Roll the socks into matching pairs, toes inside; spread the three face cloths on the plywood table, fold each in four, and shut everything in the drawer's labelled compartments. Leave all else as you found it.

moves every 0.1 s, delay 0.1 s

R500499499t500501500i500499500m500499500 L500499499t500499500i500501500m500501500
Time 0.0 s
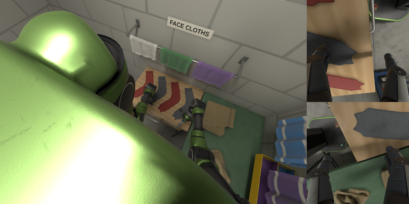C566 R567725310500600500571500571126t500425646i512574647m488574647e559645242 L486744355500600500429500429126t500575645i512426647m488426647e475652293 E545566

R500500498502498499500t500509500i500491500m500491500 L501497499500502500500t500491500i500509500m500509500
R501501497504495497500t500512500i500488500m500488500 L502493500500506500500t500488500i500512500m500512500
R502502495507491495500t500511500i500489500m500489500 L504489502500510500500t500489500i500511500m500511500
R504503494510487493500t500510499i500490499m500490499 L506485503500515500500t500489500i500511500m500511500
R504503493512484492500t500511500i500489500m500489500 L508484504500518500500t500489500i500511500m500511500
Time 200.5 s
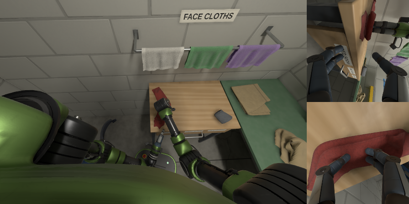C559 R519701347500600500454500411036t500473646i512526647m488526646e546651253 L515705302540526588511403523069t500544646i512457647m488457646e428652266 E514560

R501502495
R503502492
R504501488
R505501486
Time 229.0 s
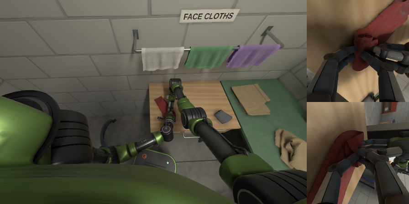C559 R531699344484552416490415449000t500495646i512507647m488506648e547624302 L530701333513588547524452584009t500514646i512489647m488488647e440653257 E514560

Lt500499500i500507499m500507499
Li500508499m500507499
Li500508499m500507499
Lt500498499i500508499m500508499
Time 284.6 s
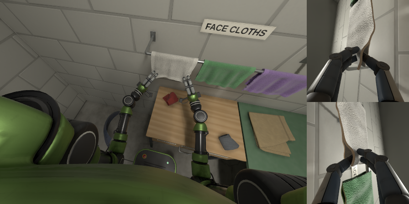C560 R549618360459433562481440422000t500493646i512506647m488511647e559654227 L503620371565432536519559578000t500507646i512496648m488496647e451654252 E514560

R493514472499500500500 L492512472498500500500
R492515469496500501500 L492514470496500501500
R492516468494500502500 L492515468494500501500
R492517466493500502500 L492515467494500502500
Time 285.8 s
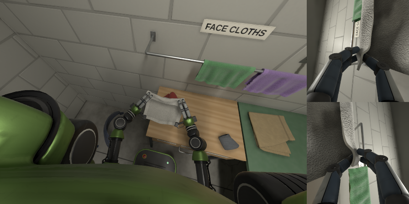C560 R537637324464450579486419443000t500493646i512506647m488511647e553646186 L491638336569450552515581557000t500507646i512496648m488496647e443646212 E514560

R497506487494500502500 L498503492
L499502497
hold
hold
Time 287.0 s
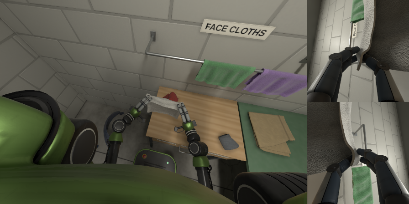C560 R536639320465455582488415448000t500493646i512506647m488511647e554643180 L490639333570454555513583553000t500507646i512496648m488496647e444643208 E514560

hold
hold
hold
hold
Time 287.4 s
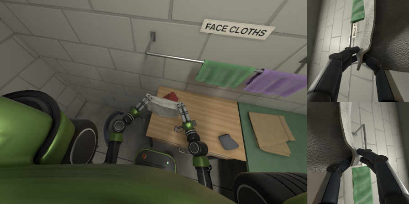C560 R536640320465455582488415448000t500493646i512506647m488511647e554643180 L490639333570454555513583553000t500507646i512496648m488496647e444643208 E514560

hold
hold
hold
hold
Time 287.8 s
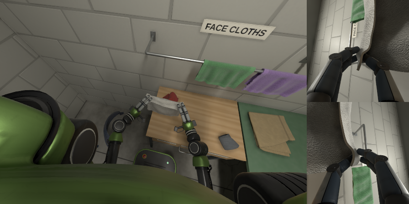C560 R536640320465455582488415448000t500493646i512506647m488511647e554643180 L490639333570454555513583553000t500507646i512496648m488496647e444643208 E514560

hold
hold
hold
hold
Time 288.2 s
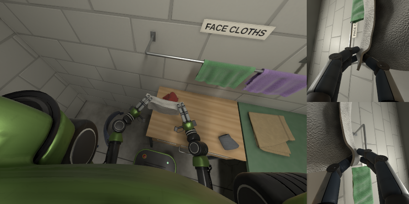C560 R536640320465455582488415448000t500493646i512506647m488511647e554643180 L490639333570454555513583553000t500507646i512496648m488496647e444643208 E514560

hold
hold
hold
hold
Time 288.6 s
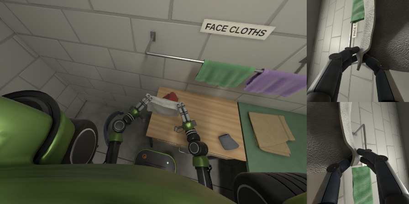C560 R536640320465455582488415448000t500493646i512506647m488511647e554643180 L490639333570454555513583553000t500507646i512496648m488496647e444643208 E514560

hold
hold
hold
hold
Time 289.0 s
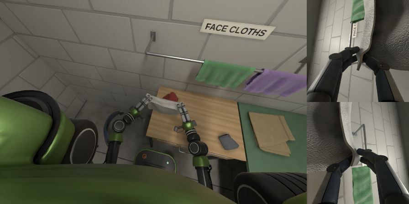C560 R536640320465455582488415448000t500493646i512506647m488511647e554643180 L490639333570454555513583553000t500507646i512496648m488496647e444643208 E514560

hold
hold
hold
hold
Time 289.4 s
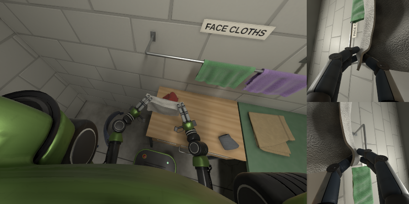C560 R536640320465455582488415448000t500493646i512506647m488511647e554643180 L490639333570454555513583553000t500507646i512496648m488496647e444643208 E514560

hold
hold
hold
hold
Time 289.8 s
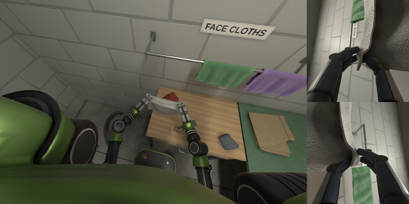C560 R536640320465455582488415448000t500493646i512506647m488511647e554643180 L490639333570454555513583553000t500507646i512496648m488496647e444643208 E514560

hold
hold
hold
hold
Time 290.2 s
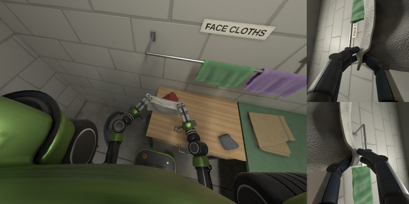C560 R536640320465455582488415448000t500493646i512506647m488511647e554643180 L490639333570454555513583553000t500507646i512496648m488496647e444643208 E514560

hold
hold
hold
hold
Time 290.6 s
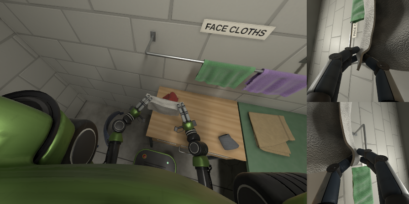C560 R536640320465455582488415448000t500493646i512506647m488511647e554643180 L490639333570454555513583553000t500507646i512496648m488496647e444643208 E514560

hold
hold
hold
hold
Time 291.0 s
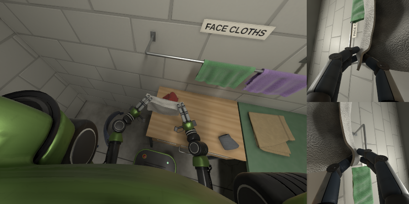C560 R536640320465455582488415448000t500493646i512506647m488511647e554643180 L490639333570454555513583553000t500507646i512496648m488496647e444643208 E514560

hold
hold
hold
hold
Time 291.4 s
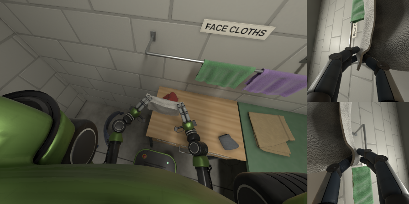C560 R536640320465455582488415448000t500493646i512506647m488511647e554643180 L490639333570454555513583553000t500507646i512496648m488496647e444643208 E514560

hold
hold
hold
hold
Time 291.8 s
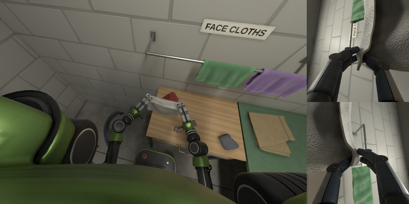C560 R536640320465455582488415448000t500493646i512506647m488511647e554643180 L490639333570454555513583553000t500507646i512496648m488496647e444643208 E514560

hold
hold
hold
hold
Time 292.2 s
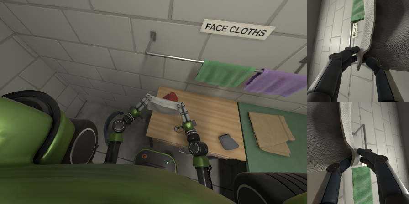C560 R536640320465455582488415448000t500493646i512506647m488511647e554643180 L490639333570454555513583553000t500507646i512496648m488496647e444643208 E514560

hold
hold
hold
hold
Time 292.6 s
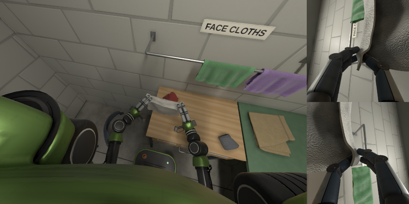C560 R536640320465455582488415448000t500493646i512506647m488511647e554643180 L490639333570454555513583553000t500507646i512496648m488496647e444643208 E514560

hold
hold
R500500500499500500500 L500500501
R503500504497500501500 L503500504497500501500
R507500510494500501500 L506500509493500502500
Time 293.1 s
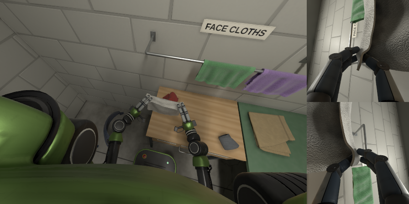C560 R536640320465456582488415449000t500493646i512506647m488511647e554643180 L490639333570454555513584553000t500507646i512496648m488496647e444643208 E514560

R512500516490501502500 L511501514489500503500
R516501521486502503500 L514502518485499503500
R518503522484502504500 L515503520483499504500
R519504522483502505500 L516503520482498504500
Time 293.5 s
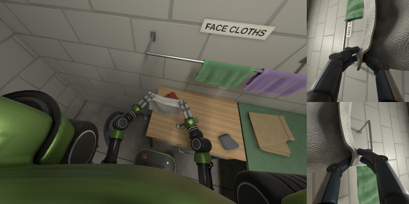C560 R540640326467465587490409459000t500493646i512506647m488511647e551645183 L494640338571463560511590542000t500507646i512496648m488496647e441645211 E514560

R518505520483502505500 L515504519482498504500
R518505519483502504500 L516505518482498504500
R518506517483502504500 L516506517482497504500
R519507516483502504500 L517507516482497504500
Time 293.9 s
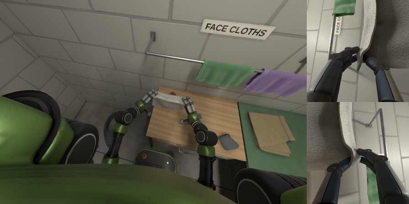C560 R546642333470481593494403478000t500494646i512505647m488509647e548649192 L499642345571480567506597523000t500507646i512496648m488496647e438649219 E514560

R519509515483503504500 L518509515483497504500
R519510514483503504500 L518510514483497505500
R517511512483503504500 L517512512483497505500
R514513510483503504500 L514513510483497505500
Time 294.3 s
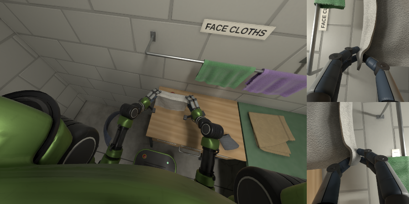C560 R553646338473498596498400497000t500494645i512505647m488509647e547653202 L505646350569497572501600503000t500507646i512496648m488496647e437653230 E514560

R509514506484503504500 L510515505484498504500
R504516501485503504500 L505516501485498504500
R500519495486502504500 L501518494486498504500
R497521489486502503500 L498521489487498504500
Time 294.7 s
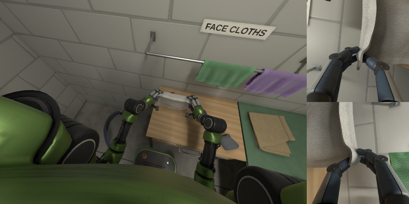C560 R556651340476514596503401516000t500494645i512505647m488509647e549655210 L508651352567514573496599485000t500507646i512496648m488496647e439655238 E514560

R496523484487502503500 L496523484487498504500
R495524481487502502500 L495525481487498504500
R495526480489502502500 L495526480489499503500t500472483
R494526479490501502500 L495526479491499503500
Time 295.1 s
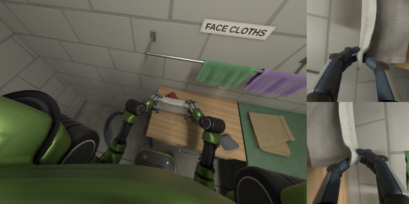C560 R555660335478528593507405530000t500495645i512505647m488509646e549655209 L507659347564528572492595470000t500507646i512496648m488496647e439655238 E514560

R495527478492500502500 L494527478492500502500
R494527477493500502500 L494527477493500502500
R494528475493500502500 L494528475493500502500
R493528474493500502500 L494528474493500502500
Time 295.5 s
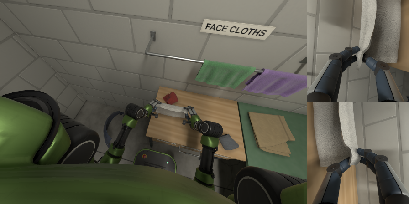C560 R553669328478536590509408539000t500495645i512505647m488509646e548653204 L505669340563536569490592461000t500507646i512496648m488496647e436654234 E514560

R493528473493500502500 L493528473493500502500
R493528473493500502500 L493528473493500501500
R493528473493500502500 L493527473494500501500
R494527473493500501500 L493527473493500502500
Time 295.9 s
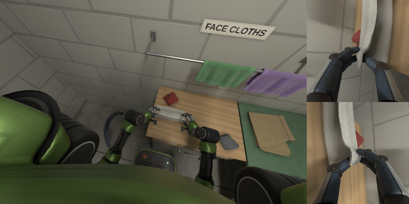C560 R551679319477543587511412546000t500495645i512505647m488509646e546651196 L503679331562543566488588454000t500507646i512496648m488496647e432651227 E514560

R494526474493500501500 L493526474493500502500
R494526474493500502500 L493526474493500502500
R494526474493500502500 L493527474493500502500
R493526473493500502500 L493526474493500502500
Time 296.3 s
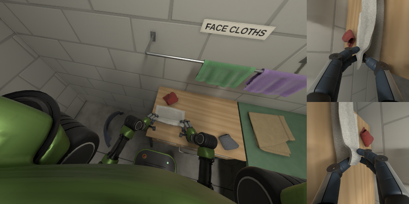C560 R549688310476549584513416553000t500495645i512505647m488509646e545648190 L501688322561549562487584447000t500507646i512496648m488496647e428649222 E514560

R493524474493500502500 L493524474493500502500
R493523475493500502500 L493522475493500502500
R494520477493500502500 L494520476493500502500
R495517478493500501500t500527483 L495517478493500502500
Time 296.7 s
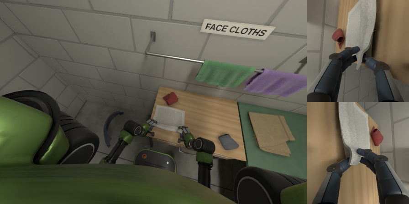C560 R546696302475555580515421559000t500495645i512505647m488509646e543645185 L499696314560555558485579441000t500507646i512496648m488496647e424646218 E514560

R495515480494500501500 L495515480494500501500
R496513481495500501500 L495513481496500501500
R496510483 L495511483497500501500
R497508485497500501500 L496509485497500501500
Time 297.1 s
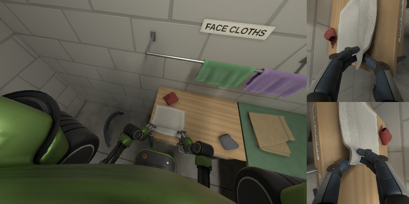C560 R545701295474560576516425564000t500495645i512505647m488509646e543643181 L497701307559559555484575436000t500507646i512496648m488496647e421644216 E514560

R497506489 L497506489
R498504492 L498504493498500500500
R499502496499500500500 L499502496
hold
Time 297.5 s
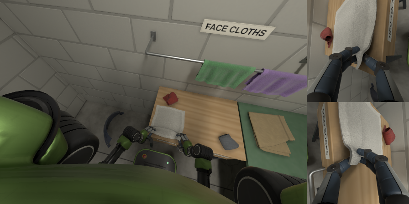C560 R544703291474561575516426566000t500495645i512505647m488509646e542641179 L496703303559561553483574434000t500507646i512496648m488496647e419643215 E514560

hold
hold
R501499502i500477488 L500499502t500473483m500520488
R501498503t500518489i500485491m500485493 L501498503t500481489i500516491m500513492
R501497504t500501497i500500497m500498498 L501497504t500498496i500500496m500498497
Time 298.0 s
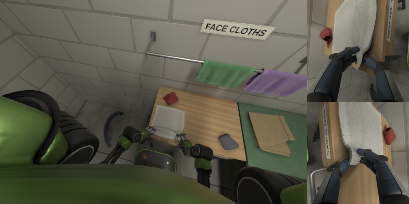C560 R544703291474561574516427566000t500495645i512506647m488509646e542641179 L496703303559561553483573434000t500507646i512496648m488496647e419643215 E514560

R501497504t500489500i500510499m500507500 L501497504t500510500i500489499m500488500
R501498503499501499500t500487501i500512500m500509501 L501497503500499501500t500513501i500487500m500487501
R501498501499502499500t500486501i500511500m500510501 L500498502500498502500t500513502i500487500m500487501
R503498499498504497500t500494501i500506501m500505501 L497498500499497504500t500506501i500493500m500494501
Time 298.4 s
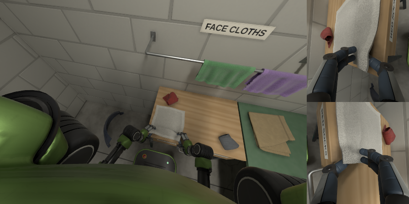C560 R544702292474562574516427567013t500485645i512514646m488515646e543642180 L496702304558561553483573434012t500515645i512486647m488486646e420643215 E514560

R506498497497505496500i500501500m500501500 L493499500499495506500t500501500i500498500m500499500
R510499494496506495500t500501500 L488499500499494507500i500501500
R514499492496507494500 L484499500499493508500
R517499490495507494500t500501500 L480499499499493508500
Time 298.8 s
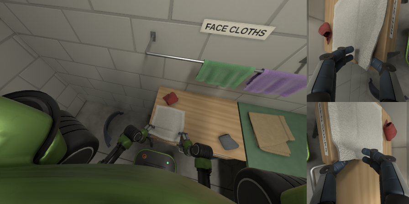C560 R547702291481566573517429568019t500481646i512517647m488518647e545641179 L494702304551566556482571432019t500519646i512482646m488482647e418643217 E514560

R518499489496507494500 L479499498499493507500
R514499491497505496500 L484499499
hold
L497500500500499501500
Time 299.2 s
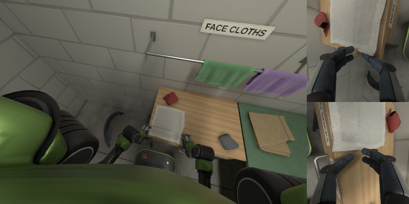C560 R552702288490569571518431570018t500482646i512517647m488517647e543640177 L487702304542569558482569430018t500519646i512483646m488483647e417642215 E514560

hold
L500500500
hold
R500500500500498499500t500494500i500506500m500506500 L500499500501502501500t500506500i500494500m500494500
R500499501501494498500 L501499501502506501500
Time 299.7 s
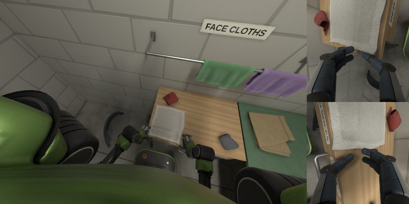C560 R552702287491570571518431570018t500482646i512517647m488517647e543640177 L487702304542570558482569430018t500519646i512483646m488483647e417642215 E514560

R499498502503489496500i500505500m500505500 L501498501505511502500t500505500
R499496502504484494500 L501496502507516502500
R499496502504480493500 L502495502508520503500
R499495502505478492500 L502495502509522504500
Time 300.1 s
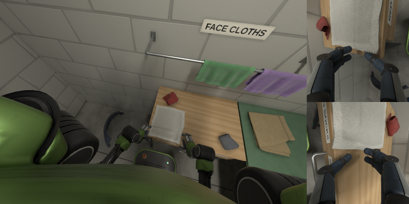C560 R552701288486568572507428570029t500476646i512523647m488523647e542640177 L487701304546568557474572436030t500524646i512477646m488477647e417641214 E514560

R499496503505478492500 L502496502509522504500
R498496503505478492500 L502496502509522504500
R498496503505478492500 L501496502509522504500
R498496503505477492500 L502496502509523504500
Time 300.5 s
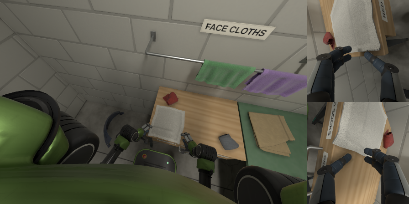C560 R551700289474566570484425564030t500476646i512523647m488523647e540641179 L488700305557565550456576452030t500524646i512477646m488477647e420641211 E514560

R498497502504477492500 L502497502509523504500
R499497502504478491500 L502497502509523505500
R498497502504478491500 L502497501508522506500
R498497503504478491500 L502497501508522506500
